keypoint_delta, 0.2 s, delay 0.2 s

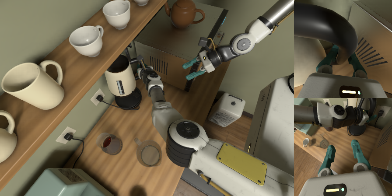R 132 461 355, -82 57 -10, -11 0 99, 41. L -71 582 492, -32 43 84, 95 10 30, 13. Camera 837, -7 89 46, 100 7 0

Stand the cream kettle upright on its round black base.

R500510499 L502509500484500495509502503
